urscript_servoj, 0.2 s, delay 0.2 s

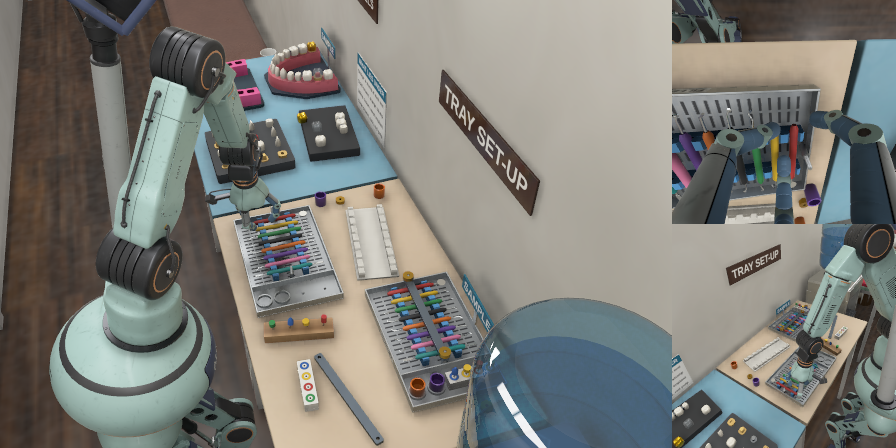R joints -57 22 132 -19 14 8, 188 337 41, 5 14 -99, 40 91 15, 48, tips 0 -14 147, 36 20 146, -35 20 147. Torso joints 272. Base. Camera 212 -934 1168, 10 73 -67, 99 -16 -2
servoj([-0.9912, 0.3796, 2.3028, -0.3342, 0.2529, 0.1366])
rq_move(169)
set_thumb([0.000, -0.014, 0.147])
set_index([0.036, 0.020, 0.146])
set_middle([-0.035, 0.020, 0.147])
set_torso([0.272])
set_base([0.000, 0.000, 0.0000])

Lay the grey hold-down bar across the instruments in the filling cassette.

servoj([-0.9964, 0.3465, 2.3039, -0.3027, 0.2841, 0.1081])
set_thumb([0.000, -0.013, 0.147])
set_middle([-0.036, 0.020, 0.147])
